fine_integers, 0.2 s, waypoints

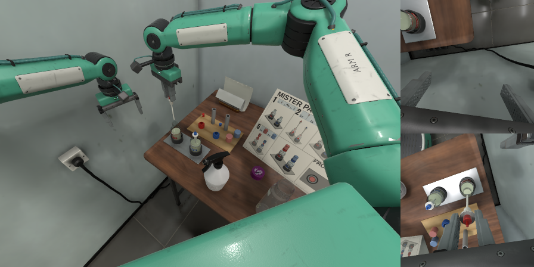R 659 -78 276, 0 0 -100, 89 45 0, 24. L 678 104 205, -2 -3 -100, -29 96 -2, 110. Base. Head -18 49. Camera 131 -24 668, 61 -20 -76, -31 -95 0
65934,-7847,27640,-16503,-26717,36,2363,67834,10353,20503,4561,-30875,392,10991,0,0,0,-3192,8615

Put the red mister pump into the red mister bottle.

65937,-7849,27636,-16505,-26719,40,2001,67828,10334,20515,4561,-30875,389,10991,3,-5,-1,-3192,8615
